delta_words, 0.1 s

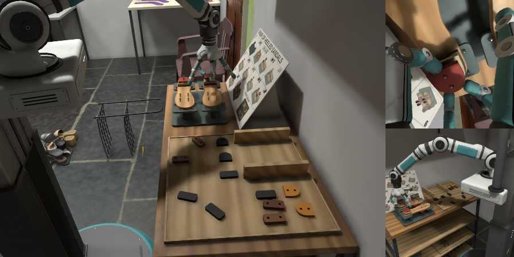R 51 539 1186, 0 100 0, -20 0 98, 42, tips 0 -31 132, 94 -31 143, 18 23 133, -18 23 133, -102 -33 139. Base. Camera 1442, -2 56 83, 100 4 0

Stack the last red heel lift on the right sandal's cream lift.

R down 9 close 15t500503498i501500499m498498499r501497499l500500500 B500500500
